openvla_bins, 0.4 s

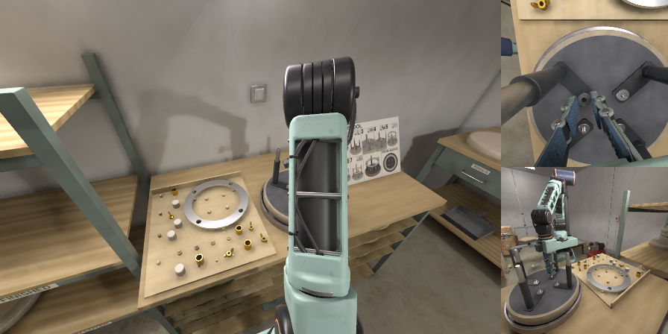R 201 102 787, 0 79 62, -56 -51 65, 24. Base. Camera 680, 0 -79 -61

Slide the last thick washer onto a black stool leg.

128 134 133 128 128 128 3 128 128 128
